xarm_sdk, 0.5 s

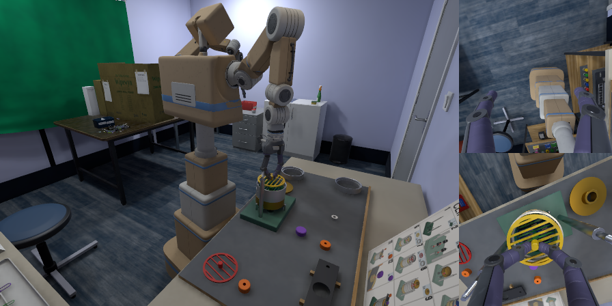R -96 -511 174, 0 0 -100, 98 -22 0, 8, tips 0 -14 145, 0 11 146. L 410 149 353, 0 0 -100, 0 -100 0, 126, tips 0 75 146, 0 -74 147. Base. Camera -762 -941 590, 66 65 -38, 70 -71 0
right.set_servo_cartesian([-95.8, -511.0, 173.5, -179.9, 0.0, 77.5])
right.set_gripper_position(56)
right.move_thumb(0.0, -13.7, 145.4)
right.move_index(0.0, 11.2, 146.0)
left.set_servo_cartesian([410.4, 148.7, 352.7, -179.9, 0.1, 0.0])
left.set_gripper_position(850)
left.move_thumb(0.0, 74.6, 146.0)
left.move_index(0.0, -74.1, 146.5)
base.move(0.0, 0.0, 0.0)

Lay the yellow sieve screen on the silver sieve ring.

right.set_servo_cartesian([-94.8, -513.4, 151.1, -179.9, -0.1, 77.0])
right.set_gripper_position(0)
right.move_thumb(0.0, -0.9, 140.4)
right.move_index(0.0, -5.9, 138.9)
